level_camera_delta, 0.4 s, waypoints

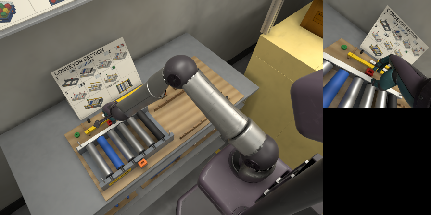R -254 990 593, -4 100 2, -59 -4 80, 26, tips 15 27 124, 24 67 126, 7 68 125, -10 41 66, -21 39 60. Base. Camera 1130, -1 83 56, 100 1 0

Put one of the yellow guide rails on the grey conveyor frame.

R501498536501497500501t500500500i500500500m500500500r500500499l500500499 B500500500
